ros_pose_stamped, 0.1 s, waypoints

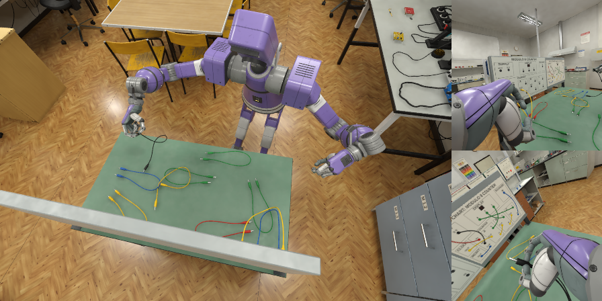R 521 -386 246, 46 73 -50, 68 -66 -32, 0, tips 18 35 107, 23 55 108, 6 45 63, -10 43 56. L 373 346 233, 21 -62 -75, -88 21 -42, 10, tips 18 -29 106, 17 -65 108, 6 -44 74, -10 -40 66. Base. Camera 825 204 1018, -43 -23 -87, -41 91 -4
right_pose: {position: {x: 0.5206, y: -0.3864, z: 0.2460}, orientation: {x: -0.826, y: -0.264, z: -0.382, w: 0.318}}
right_gripper: {position: 0.0000}
right_thumb: {thumb_x: 0.0185, thumb_y: 0.0349, thumb_z: 0.1065}
right_index: {index_x: 0.0227, index_y: 0.0551, index_z: 0.1085}
right_middle: {middle_x: 0.0062, middle_y: 0.0447, middle_z: 0.0629}
right_ring: {ring_x: -0.0103, ring_y: 0.0429, ring_z: 0.0556}
left_pose: {position: {x: 0.3726, y: 0.3464, z: 0.2331}, orientation: {x: 0.530, y: -0.772, z: 0.338, w: 0.097}}
left_gripper: {position: 0.0102}
left_thumb: {thumb_x: 0.0176, thumb_y: -0.0291, thumb_z: 0.1064}
left_index: {index_x: 0.0175, index_y: -0.0648, index_z: 0.1079}
left_middle: {middle_x: 0.0059, middle_y: -0.0438, middle_z: 0.0739}
left_ring: {ring_x: -0.0100, ring_y: -0.0403, ring_z: 0.0658}
base: {forward: 0.0000, left: 0.0000, turn_left: 0.000}

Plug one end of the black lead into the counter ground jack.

right_pose: {position: {x: 0.5028, y: -0.3939, z: 0.3488}, orientation: {x: -0.791, y: -0.266, z: -0.409, w: 0.368}}
right_thumb: {thumb_x: 0.0213, thumb_y: 0.0471, thumb_z: 0.0995}
right_index: {index_x: 0.0214, index_y: 0.0440, index_z: 0.1013}
right_middle: {middle_x: 0.0062, middle_y: 0.0445, middle_z: 0.0631}
right_ring: {ring_x: -0.0102, ring_y: 0.0412, ring_z: 0.0570}
left_pose: {position: {x: 0.3729, y: 0.3462, z: 0.2332}, orientation: {x: 0.530, y: -0.772, z: 0.338, w: 0.097}}
left_gripper: {position: 0.0113}
left_thumb: {thumb_x: 0.0177, thumb_y: -0.0292, thumb_z: 0.1074}
left_index: {index_x: 0.0174, index_y: -0.0642, index_z: 0.1077}
left_middle: {middle_x: 0.0062, middle_y: -0.0434, middle_z: 0.0739}
left_ring: {ring_x: -0.0100, ring_y: -0.0402, ring_z: 0.0658}
base: {forward: -0.0001, left: -0.0001, turn_left: -0.001}
